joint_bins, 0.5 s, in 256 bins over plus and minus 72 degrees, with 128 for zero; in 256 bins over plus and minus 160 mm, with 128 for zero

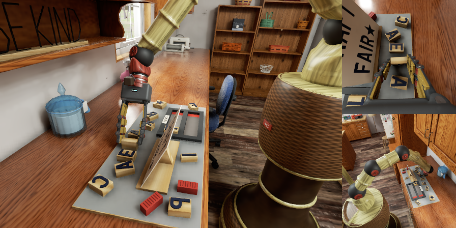R joints 1 48 21 73 52 44 59, 743 137 45, 11 55 -83, 98 -19 0, 49. Torso joints 228. Camera 656 652 396, -7 -89 -45, -100 6 4

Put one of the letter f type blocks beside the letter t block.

128 126 127 130 126 129 130 73 128
